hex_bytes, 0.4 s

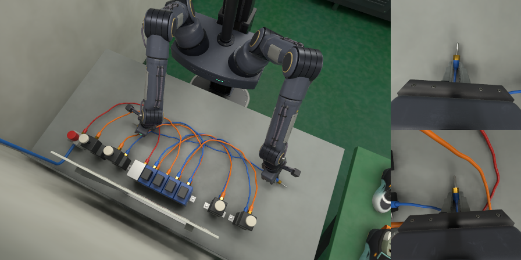R -237 1045 402, -36 92 16, 39 0 92, 15. L 340 1045 170, 31 92 -24, -61 0 -79, 13. Base. Camera 1060, 0 94 35, 100 0 0

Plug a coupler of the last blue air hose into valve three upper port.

8107F6758800800800FFF8558027108077FC803FFF800800800
